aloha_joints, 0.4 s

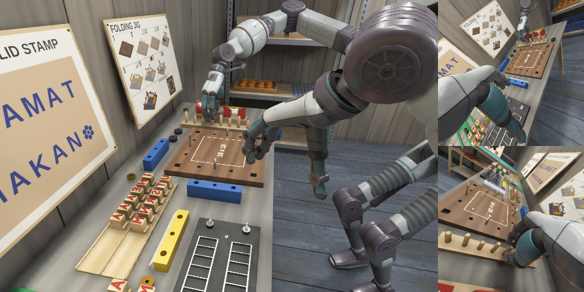R joints -21 121 43 102 129 -34 -38, 763 -286 69, 5 6 -100, 58 81 8, 19, tips 21 38 153, 33 77 155, 9 78 154. L joints 110 66 -53 102 104 -80 -25, 712 338 213, 0 0 -100, -50 86 0, 119, tips 22 14 152, 30 -130 154, 6 -130 154. Torso joints 289. Camera 893 695 479, -14 -86 -50, -99 15 1
[1.924, 1.158, -0.922, 1.776, 1.819, -1.401, -0.433, 1.00, 0.022, 0.014, 0.152, 0.030, -0.130, 0.154, 0.006, -0.130, 0.154, -0.365, 2.111, 0.758, 1.775, 2.254, -0.585, -0.662, 0.16, 0.021, 0.038, 0.153, 0.033, 0.077, 0.155, 0.009, 0.078, 0.154, 0.289]

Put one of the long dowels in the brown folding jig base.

[1.924, 1.158, -0.922, 1.776, 1.819, -1.401, -0.433, 1.00, 0.022, 0.014, 0.152, 0.030, -0.130, 0.154, 0.006, -0.130, 0.154, -0.369, 2.109, 0.763, 1.774, 2.257, -0.591, -0.674, 0.12, 0.021, 0.041, 0.153, 0.033, 0.074, 0.155, 0.009, 0.075, 0.154, 0.289]
